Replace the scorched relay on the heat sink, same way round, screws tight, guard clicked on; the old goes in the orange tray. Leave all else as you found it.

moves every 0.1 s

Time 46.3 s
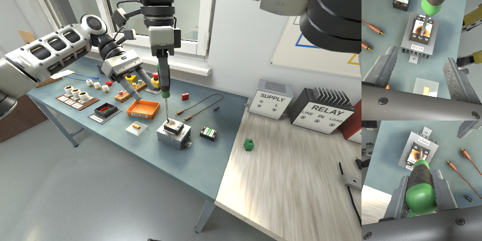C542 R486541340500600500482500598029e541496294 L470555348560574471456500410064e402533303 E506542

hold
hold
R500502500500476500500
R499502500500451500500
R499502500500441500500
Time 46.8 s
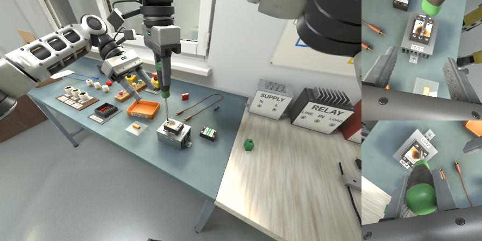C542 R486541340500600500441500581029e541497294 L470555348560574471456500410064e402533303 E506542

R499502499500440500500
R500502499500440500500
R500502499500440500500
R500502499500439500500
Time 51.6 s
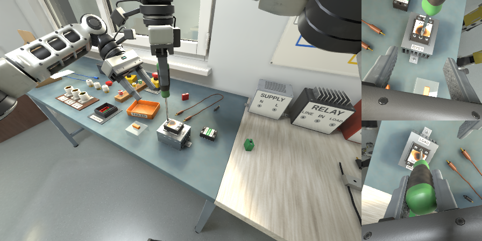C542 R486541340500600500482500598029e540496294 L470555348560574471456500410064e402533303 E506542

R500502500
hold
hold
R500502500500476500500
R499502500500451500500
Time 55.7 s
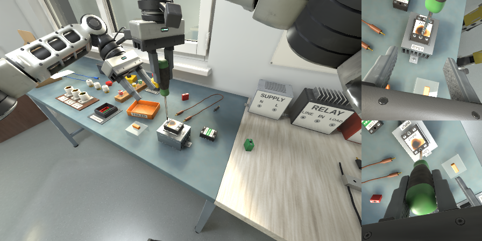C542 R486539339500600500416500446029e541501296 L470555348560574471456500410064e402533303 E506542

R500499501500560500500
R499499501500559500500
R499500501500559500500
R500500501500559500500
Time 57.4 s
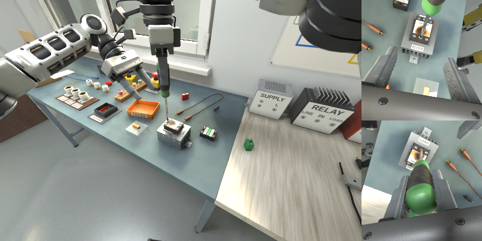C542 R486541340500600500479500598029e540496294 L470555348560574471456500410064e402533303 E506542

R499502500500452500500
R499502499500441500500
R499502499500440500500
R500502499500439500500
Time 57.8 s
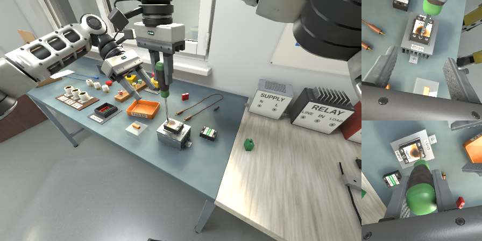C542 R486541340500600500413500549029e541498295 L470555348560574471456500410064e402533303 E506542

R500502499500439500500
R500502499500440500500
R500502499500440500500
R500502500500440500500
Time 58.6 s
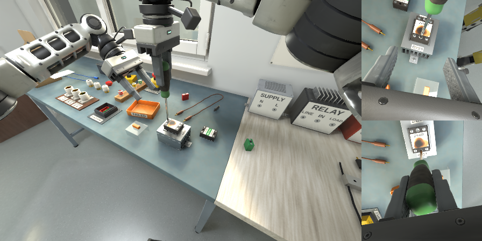C542 R486540339500600500467501405029e542502297 L470555348560574471456500410064e402533303 E506542

R501502500499440500500
R501502501499439500500
R501502501499439500500
R501502501499440500500
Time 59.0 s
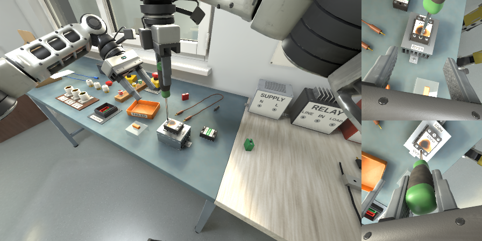C542 R487540340500600500552500415029e543504298 L470555348560574471456500410064e402533303 E506542

R500502501500440500500
R500502501500440500500
R500502501499440500500
R500502501499439500500
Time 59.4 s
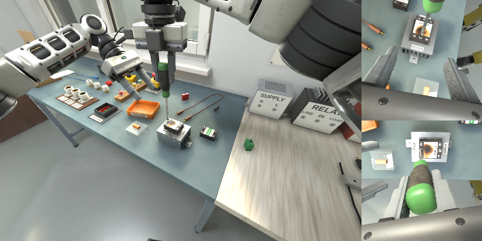C542 R487540340500600500599500485029e543505298 L470555348560574471456500410064e402533303 E506542

R500501501499443500500
R500497501499464500500
R500494500500490500500
R500494499500522500500
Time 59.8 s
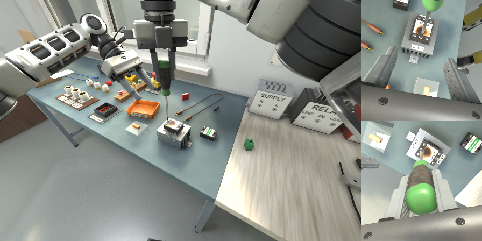C542 R487539340500600500598500522029e542506298 L470555348560574471456500410064e402533303 E506542

R500497499500546500500
R500499499500557500500
R500499499500559500500e502493498
R500499499500559500500
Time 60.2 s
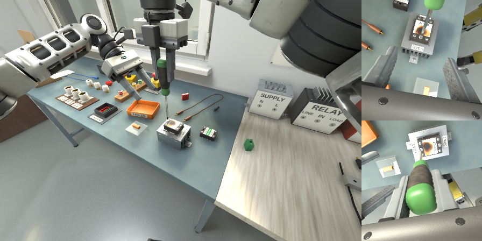C542 R487539340500600500582500443029e542504298 L470555348560574471456500410064e402533303 E506542

R500500498500559500500
R499501498500559500500
R499500499500560500500
R499499500500560500500
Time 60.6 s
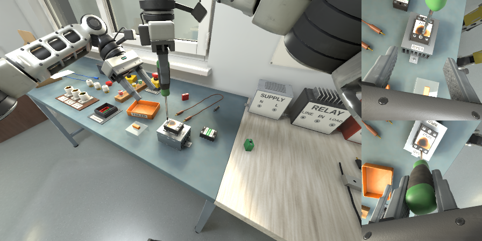C542 R487539339500600500509500400029e542502297 L470555348560574471456500410064e402533303 E506542

R499499500500559500500
R499500500500559500500
R498500500500559500500
R499500500500559500500
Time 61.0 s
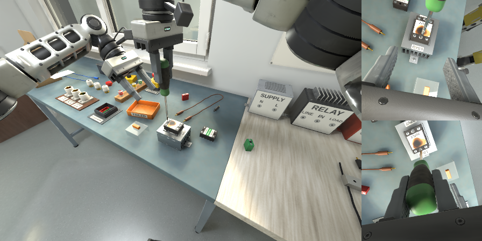C542 R486539339500600500429500429029e542501296 L470555348560574471456500410064e402533303 E506542

R499499500500560500500
R500500501500560500500
R499500501500559500500
R499500501500559499500
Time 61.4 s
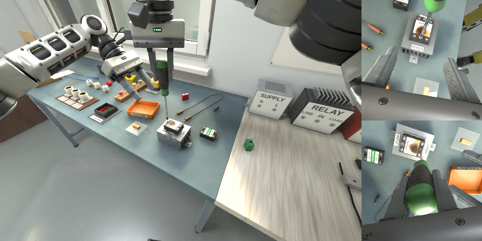C542 R486539340500600500400500509029e541499296 L470555348560574471456500410064e402533303 E506542

R499499501500559499500
R500499502500560500500
R501500501500560500500e499493496
R501500501500559500500
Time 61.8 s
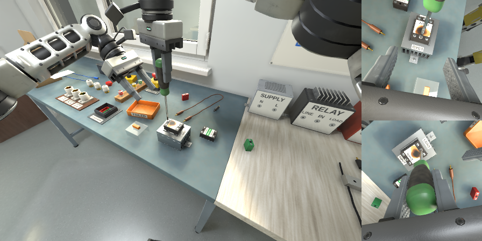C542 R486539340500600500443500582029e540497294 L470555348560574471456500410064e402533303 E506542

R501500501500555500500
R501501501500535500500
R500502500500513500500
R500504499
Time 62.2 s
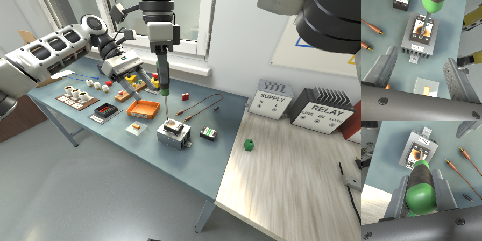C542 R486540340500600500482500598029e540496294 L470555348560574471456500410064e402533303 E506542

R500506500500500500500
R500505500
R500502500
hold
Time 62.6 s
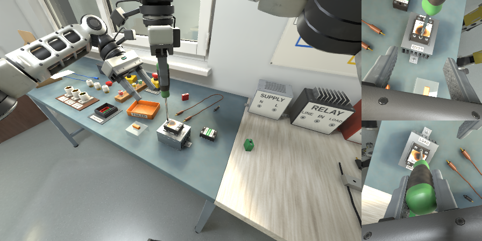C542 R486541340500600500482500598029e540496294 L470555348560574471456500410064e402533303 E506542

hold
R500502500500476500500
R499502499500451500500
R499502499500441500500
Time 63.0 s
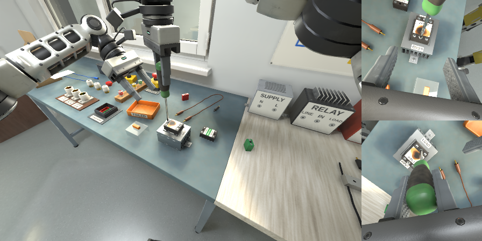C542 R486541340500600500442500581029e541497295 L470555348560574471456500410064e402533303 E506542

R499502499500440500500
R500502499500440500500
R500502499500440500500
R500502500499439500500
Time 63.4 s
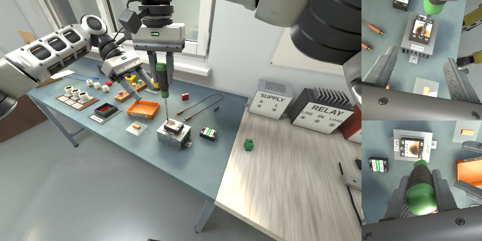C542 R486541339500600500400500508029e541499296 L470555348560574471456500410064e402533303 E506542

R500502500499439500500
R501502499500440500500
R501502499500440501500
R501502500499439501500
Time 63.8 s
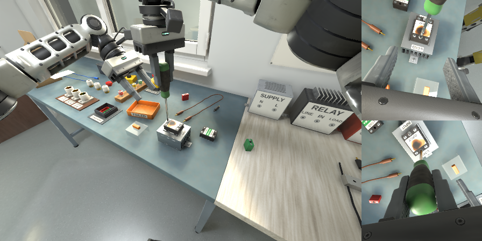C542 R486541339500600500430500428029e542501297 L470555348560574471456500410064e402533303 E506542

R501502500499439500500
R500502500500440500500
R501502500500440500500
R501502500499440500500
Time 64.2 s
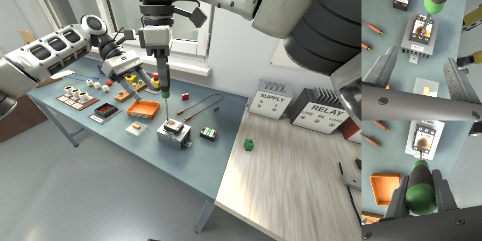C542 R487541339500600501511500401029e543503298 L470555348560574471456500410064e402533303 E506542

R501502501499439500500
R501502501499439500500
R500502501499440500500
R500502501499440500500
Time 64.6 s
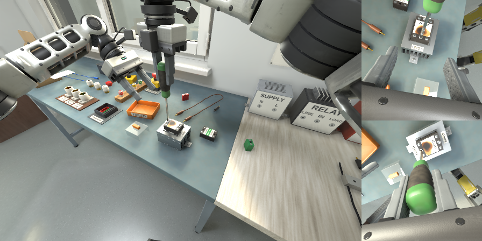C542 R487541340500600500583500444029e543505298 L470555348560574471456500410064e402533303 E506542

R500502501499439500500
R500502501499439500500
R500501501500444500500
R500497500500464500500
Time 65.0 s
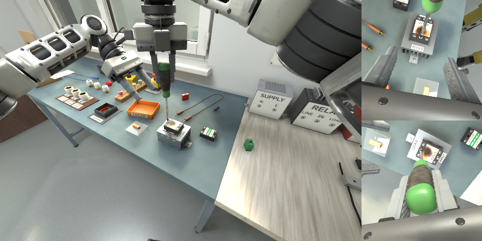C542 R487541340500600500597500523029e542506299 L470555348560574471456500410064e402533303 E506542

R500494500500490500500
R500494499500522500500
R500497499500546500500
R500499499500557500500
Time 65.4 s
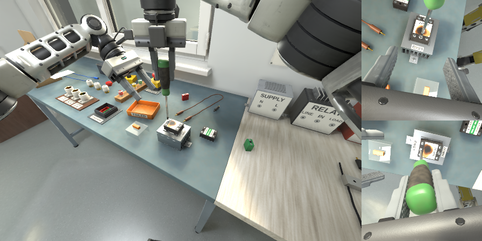C542 R487539340500600500599500483029e542505298 L470555348560574471456500410064e402533303 E506542

R500500499500559500500
R500500498500559500500
R500499499500559500500e501494497
R499499499500559500500
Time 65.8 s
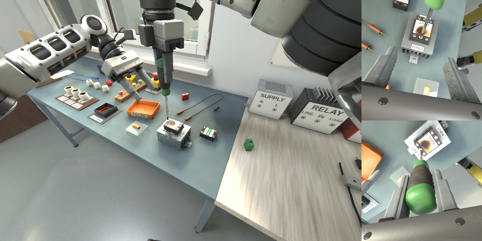C542 R487539339500600500550500414029e542503298 L470555348560574471456500410064e402533303 E506542

R499500499500559501500
R499500499500559500500
R499500500500560500500
R498500500500560500500
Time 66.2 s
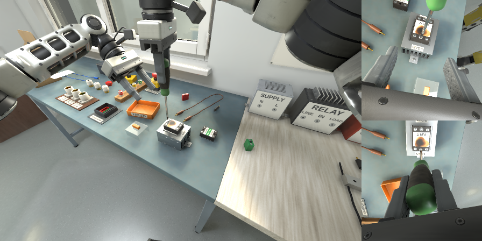C542 R486539339500600500466500406029e542502297 L470555348560574471456500410064e402533303 E506542

R498500500500559500500
R499500500500559500500
R499499500500559500500
R500499501500560500500
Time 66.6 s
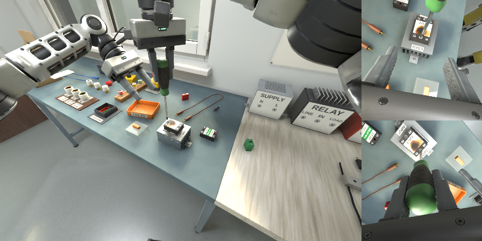C542 R486539339500600500406500466029e541500296 L470555348560574471456500410064e402533303 E506542

R500500501500560500500
R499500501500559500500
R500500502500559500500
R500499501500559500500
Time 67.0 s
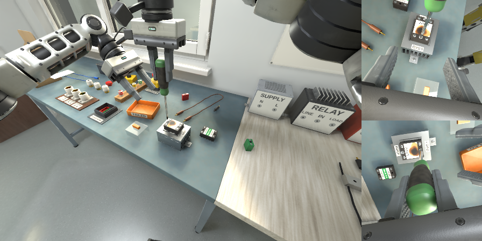C542 R486539340500600500414500550029e541499295 L470555348560574471456500410064e402533303 E506542

R501500501500560500500e497492496
R501500501500560500500
R501499501500555500500
R500501500500535500500
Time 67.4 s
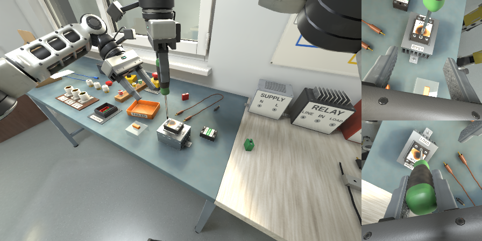C542 R486538340500600500477500597029e540496294 L470555348560574471456500410064e402533303 E506542

R500503500
R500505500
R500506500
R500504500
